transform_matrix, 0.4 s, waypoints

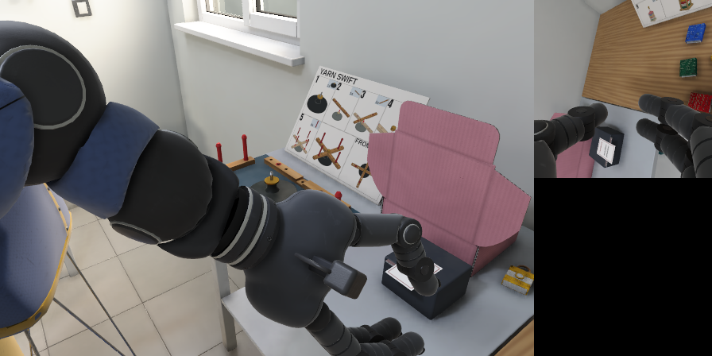R 644 -546 310, 78 -8 -62, -60 -37 -71, 33, tips 0 -29 177, 15 26 178, -15 26 178. Base. Camera 462 -778 617, 19 84 -50, 97 -25 -4
matrix: 0.176 -0.604 0.777 0.644 -0.927 -0.367 -0.075 -0.546 0.330 -0.708 -0.625 0.310; gripper: 0.033; thumb: 0.000 -0.029 0.177; index: 0.015 0.026 0.178; middle: -0.015 0.026 0.178
base: 0.000 0.000 0.000

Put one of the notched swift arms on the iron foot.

matrix: 0.281 -0.614 0.737 0.675 -0.959 -0.147 0.243 -0.417 -0.041 -0.775 -0.630 0.263
